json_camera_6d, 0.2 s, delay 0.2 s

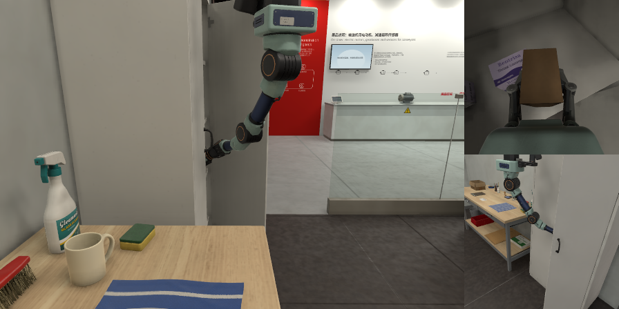R -239 61 1729, -77 42 47, 42 -23 88, 51. Base. Camera 1357, 0 -97 -25
{"arm": {"position": [-0.239, 0.061, 1.729], "rotation": [-0.479, -0.878, 0.001, 0.417, -0.226, 0.880], "gripper": 0.051}, "base": [0.000, 0.000, 0.000]}

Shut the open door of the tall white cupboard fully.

{"arm": {"position": [-0.238, 0.061, 1.729], "rotation": [-0.480, -0.878, 0.001, 0.417, -0.226, 0.881], "gripper": 0.073}, "base": [0.000, 0.000, 0.000]}
